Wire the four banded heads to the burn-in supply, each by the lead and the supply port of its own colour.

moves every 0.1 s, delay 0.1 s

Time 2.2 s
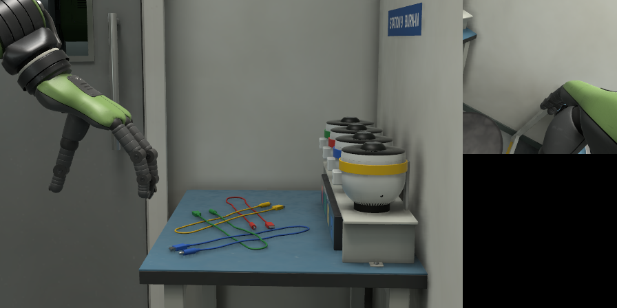C509 R461546467500600500599500486096t515488623i521606624m504606625r487607622e403434456

hold
Rm500498500
Ri498500500m500481499r500489501
Ri496500500m500456485r500458494
Ri495500500m502445462r502437467
Rm502458456r503449447
Ri498500500m502482469r502477457
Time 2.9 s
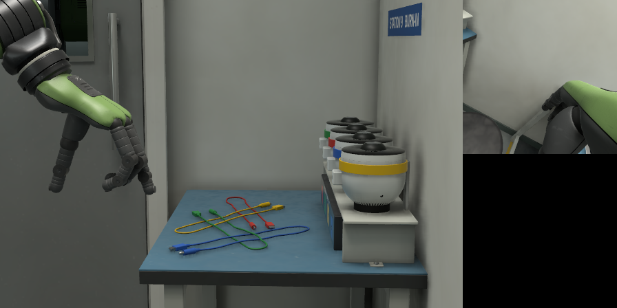C509 R461546467500600500599500486076t515488623i517605624m505553600r488551603e403434456

Rr501496479
Rm500499494r500499493
Rt500501500i500499500m500500495r500500495
R494503501501503499500t500509501i500491501
R483507503503509498500t500513501i500488501
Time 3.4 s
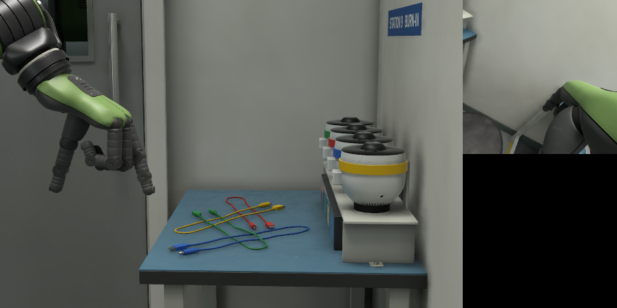C509 R461546467500600500599500485070t515489623i516604624m506544575r490540567e403434456

R469513506505516496500t500514499i499485495
R456516508507523495500t500512493i500486489
R449517509507527496500t500513486i501486483
R446515509507528497500t500511485i501489488
R449512508506526498500t501512489i501490494
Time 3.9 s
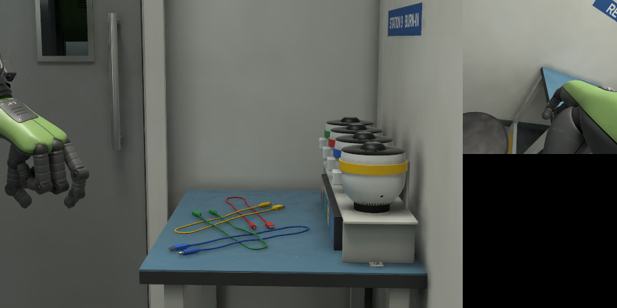C509 R440553470509599509586497450035t515511615i516579611m506544574r490540566e389445446

R454509507504524499500t501512495i501490499
R462506506503520500500t501509498i500494500
R470505505502515501500t501503499i501494500
R481503503502509501500t500501499i500499499
R491502501501504501500t500503498i501492496m500500498r500500498
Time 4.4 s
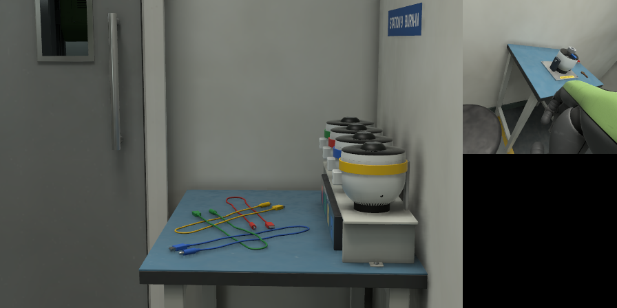C509 R420557473514598512562500422017t517524607i517568608m506544574r490540566e370459441

Rt500501500i500499500m501500500r500500499
Rt500502500i500499500m500500501
Rt501509498i501492498m500500499r500500499
R501500500500500500500t500503499i500498499m499500500r500500501 B500500503
Rt501500501i500502501 B500500509
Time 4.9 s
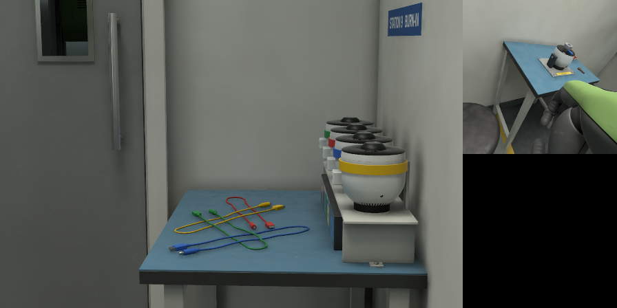C509 R419557474514598512560501420007t517530605i518561606m506543573r490540565e369460441

Ri499506502m500500501 B500500519
Rt500498501 B500500529
R501499501 B500500538
B500500546
B500500554
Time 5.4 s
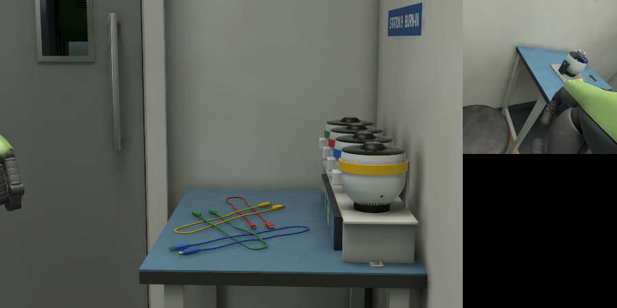C509 R428557480513598513568501426012t517528606i517566608m506543574r490540566e380460443

R501500501 B500500561
B500500567
B500500572
B500500576
R499500501500499500500 B500500579
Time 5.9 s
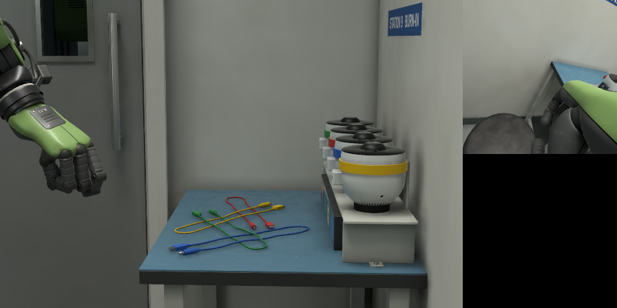C509 R448557502509598516584501445012t517528606i517566608m506543574r490540566e410459453

B500500581
R500499500 B500500583
B500500582
B500500581
B500500579
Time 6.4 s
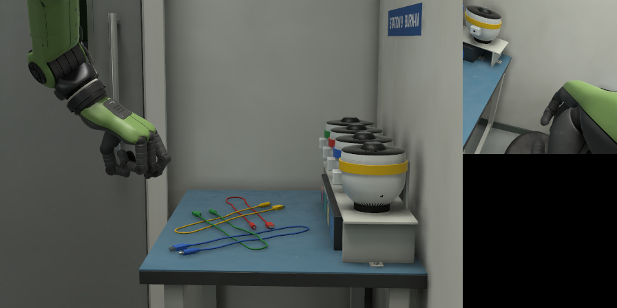C509 R464557534504598518596501473012t517528606i517566608m506543574r490540566e441460475

B500500575
B500500571
B500500565
B500500559
B500500551
